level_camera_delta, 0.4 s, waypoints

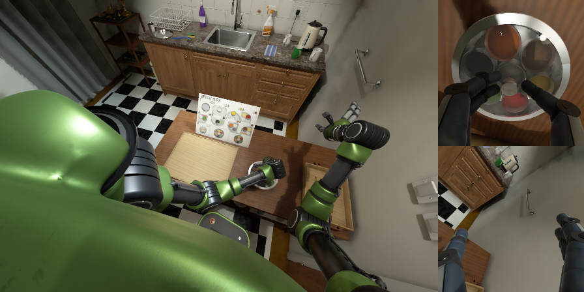R 504 478 434, 49 29 82, 51 -86 -1, 126, tips 0 -75 146, 12 74 147, -12 74 147. L 274 859 323, 2 100 -2, 7 2 100, 29, tips 0 24 145, 12 -21 146, -12 -24 147. Base. Camera 1729, 0 86 52, 100 0 0

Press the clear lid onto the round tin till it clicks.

R500500500t500500500i500500500m500500500 L500491500500500500502t500501501i500497500m500499500 B500500500
